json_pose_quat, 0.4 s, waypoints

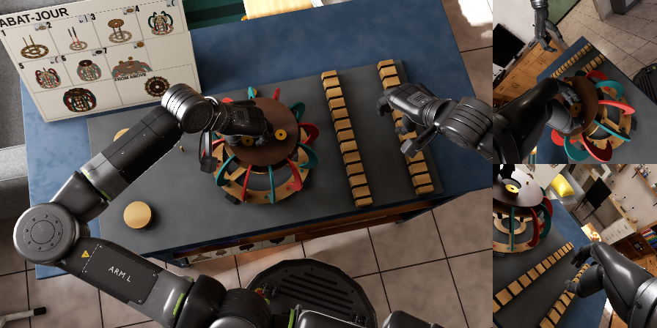R 513 41 211, 0 0 -100, 65 76 0, 36, tips 15 22 124, 23 72 125, 6 72 125, -10 40 66, -21 39 60. L 373 325 208, 0 0 -100, -48 87 0, 30, tips 15 -24 124, 24 -69 125, 7 -69 125, -10 -42 60, -22 -41 55. Base. Camera 73 223 1165, 25 9 -96, 31 -95 -1
{"right": {"position": [0.513, 0.041, 0.211], "rotation": [0.001, -0.345, -0.939, 0.000], "gripper": 0.036, "thumb": [0.015, 0.022, 0.124], "index": [0.023, 0.072, 0.125], "middle": [0.006, 0.072, 0.125], "ring": [-0.010, 0.040, 0.066], "little": [-0.021, 0.039, 0.060]}, "left": {"position": [0.373, 0.325, 0.208], "rotation": [0.001, 0.250, -0.968, -0.001], "gripper": 0.030, "thumb": [0.015, -0.024, 0.124], "index": [0.024, -0.069, 0.125], "middle": [0.007, -0.069, 0.125], "ring": [-0.010, -0.042, 0.060], "little": [-0.022, -0.041, 0.055]}, "base": [0.000, 0.000, 0.000]}

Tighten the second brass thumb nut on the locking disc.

{"right": {"position": [0.513, 0.040, 0.211], "thumb": [0.015, 0.022, 0.125], "index": [0.023, 0.073, 0.126], "middle": [0.006, 0.073, 0.125], "ring": [-0.010, 0.041, 0.066]}, "left": {"position": [0.374, 0.324, 0.209], "rotation": [0.001, 0.570, -0.822, -0.001], "thumb": [0.015, -0.025, 0.124], "index": [0.024, -0.068, 0.125], "ring": [-0.010, -0.039, 0.064], "little": [-0.022, -0.040, 0.058]}}
